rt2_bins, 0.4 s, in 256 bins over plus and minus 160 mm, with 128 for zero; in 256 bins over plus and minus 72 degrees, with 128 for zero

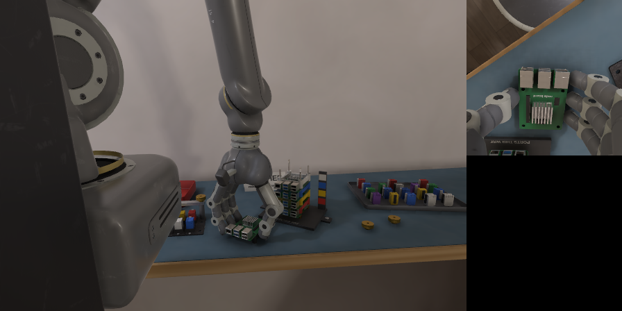R 334 -189 31, 1 3 -100, 51 86 3, 61, tips 0 -45 176, 30 39 178, 0 39 178, -30 39 178. Base. Camera -194 -197 310, 97 5 -23, 5 -100 -4

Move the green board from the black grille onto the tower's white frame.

0 129 127 157 128 128 128 179 128 132 127 128 125 127 128 125 127 128 125 127 128 128 128
